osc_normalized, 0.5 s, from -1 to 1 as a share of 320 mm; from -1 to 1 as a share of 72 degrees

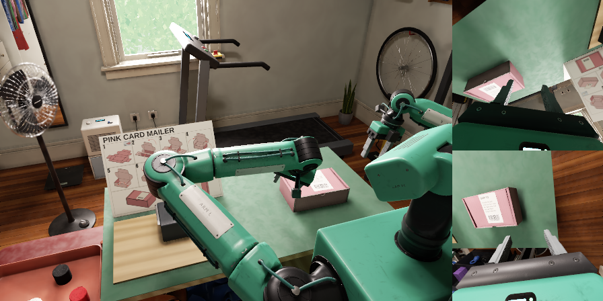R 533 -312 195, 2 26 -97, -4 -96 -26, 70. L 489 48 189, 50 -4 -86, 53 80 28, 60. Base. Camera -248 456 844, 81 -23 -54, -28 -96 -2

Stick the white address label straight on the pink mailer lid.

done
